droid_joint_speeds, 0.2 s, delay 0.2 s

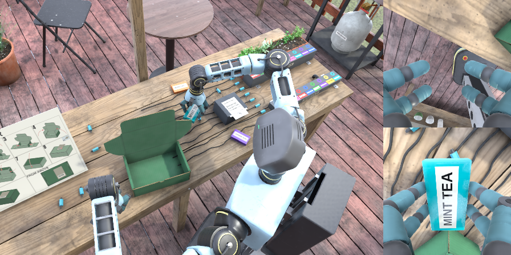R joints 114 55 -119 105 -79 78 36, 470 -252 101, 0 0 -100, -99 -16 0, 49, tips 19 -32 131, 19 33 131, -19 33 131, -19 -32 131. L joints 116 73 -109 115 -81 93 -45, 416 315 150, 0 1 -100, 7 -100 -1, 39, tips 18 27 112, 19 -28 112, -19 -28 112, -19 27 112. Torso joints 627. Base. Camera 64 477 1171, 28 -50 -82, -82 -57 7

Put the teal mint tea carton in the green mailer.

[-0.01, 0.00, 0.00, -0.01, 0.00, 0.00, -0.02, 0.69, 0.000, 0.000, 0.000, 0.000, 0.000, 0.000, 0.000, 0.000, 0.000, 0.000, 0.000, 0.000, 0.00, -0.02, 0.00, -0.01, 0.00, 0.00, 0.01, 0.65, 0.000, 0.000, 0.000, 0.000, 0.000, 0.000, 0.000, 0.000, 0.000, 0.000, 0.000, 0.000, 0.000, -0.007, 0.224, -0.53]
